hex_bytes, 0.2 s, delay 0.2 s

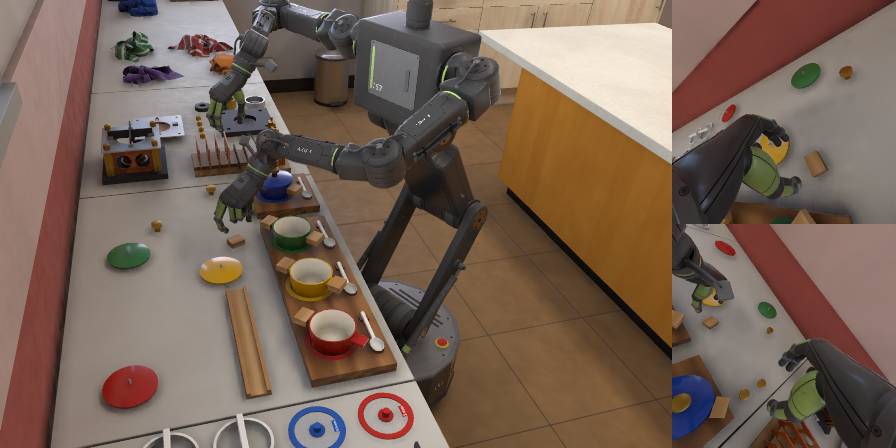R -265 709 1525, 1 100 1, -73 1 -68, 53, tips 15 13 124, 24 81 126, 7 80 125, -9 40 65, -21 39 60. L -215 853 1251, 0 100 -1, 77 0 64, 56, tips 15 -11 124, 24 -83 126, 6 -83 125, -10 -40 66, -22 -39 59. Base. Camera 936, 2 56 83, 100 -4 0

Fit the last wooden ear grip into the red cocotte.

7FE7FA7FE80080080072E8008008008008008008008008008008008008008008008008008897FA80D80069D800800800800800800800800800800800800800800800800800800
